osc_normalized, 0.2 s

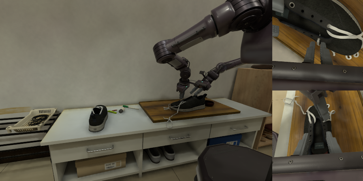R 489 27 546, -2 76 -65, 100 3 0, 39. L 509 116 515, 32 -18 -93, -45 84 -31, 12. Base. Camera -331 704 808, 94 -25 -25, -25 -97 2

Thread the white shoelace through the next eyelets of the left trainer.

[-0.001, -0.002, -0.003, 0.000, 0.000, 0.000, 0.27, -0.032, -0.015, 0.006, -0.027, 0.092, -0.254, 0.79, 0.000, 0.000, 0.000]
